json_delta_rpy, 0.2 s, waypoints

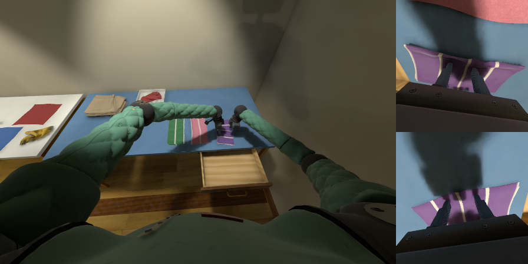R 794 -322 826, 1 11 -99, -100 7 0, 56. L 799 -226 827, -2 -24 -97, 100 -8 0, 45. Base. Camera 143 -12 1667, 61 -4 -79, -6 -100 0

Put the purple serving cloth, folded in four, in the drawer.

{"right": {"position": {"x": 1.4, "y": 7.6, "z": 1.4}, "rotation": {"roll": -5.5, "pitch": 0.4, "yaw": -0.5}}, "left": {"position": {"x": 5.5, "y": 4.1, "z": 1.8}, "rotation": {"roll": -5.5, "pitch": 0.4, "yaw": -0.5}, "grip": 0.51}}
